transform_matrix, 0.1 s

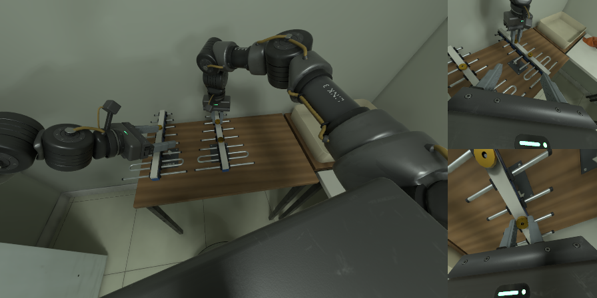R 646 -191 177, 0 0 -100, 42 91 0, 24. L 488 35 321, 37 -76 -53, -90 -44 0, 80. Base. Head -21 53. Camera 121 -26 684, 57 -21 -80, -35 -94 0
right matrix: -0.910 0.415 -0.002 0.646 0.415 0.910 -0.001 -0.191 0.001 -0.002 -1.000 0.177; gripper: 0.024
left matrix: 0.237 -0.897 0.374 0.488 -0.473 -0.443 -0.762 0.035 0.849 0.004 -0.529 0.321; gripper: 0.080
base: 0.000 0.000 0.000
head: -0.358 0.921

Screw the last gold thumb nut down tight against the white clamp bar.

right matrix: -0.883 0.468 -0.001 0.646 0.468 0.883 -0.001 -0.192 0.001 -0.002 -1.000 0.178; gripper: 0.020
left matrix: 0.237 -0.896 0.376 0.487 -0.473 -0.444 -0.761 0.035 0.848 0.003 -0.529 0.321
